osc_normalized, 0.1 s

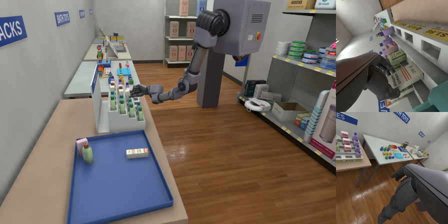R 433 -248 468, 0 0 -100, 100 0 0, 96, tips 15 -12 123, 26 105 124, 5 106 125, -16 106 122, -40 102 103. L 615 288 168, 52 81 -27, -84 54 0, 42, tips 13 -15 124, 23 -72 125, 5 -72 126, -12 -42 56, -28 -40 51. Base. Camera -573 1117 742, 62 -64 -44, -71 -71 3

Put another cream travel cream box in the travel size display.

[0.000, 0.000, 0.000, 0.000, 0.000, 0.000, -1.00, 0.000, 0.000, 0.000, 0.000, 0.000, 0.000, 0.000, 0.000, 0.000, 0.000, 0.000, 0.000, 0.000, 0.000, 0.000, 0.000, 0.000, 0.044, 0.000, 0.000, 0.000, -0.11, 0.002, -0.010, 0.000, 0.000, 0.000, 0.000, 0.000, 0.008, 0.000, 0.000, 0.006, 0.019, 0.006, 0.006, 0.019, 0.000, 0.000, 0.000]
